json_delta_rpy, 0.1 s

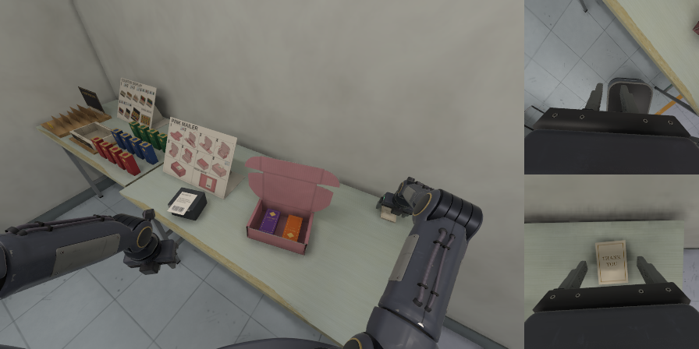R 573 -646 30, 34 -24 -91, -58 -81 0, 92. L 375 228 164, 17 0 -98, -1 -100 0, 32. Base. Camera 57 -12 758, 75 -10 -66, -13 -99 0

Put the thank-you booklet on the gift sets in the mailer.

{"right": {"position": {"x": 0.0, "y": 0.1, "z": -3.1}, "rotation": {"roll": -0.2, "pitch": -0.1, "yaw": 0.0}, "grip": 0.49}}
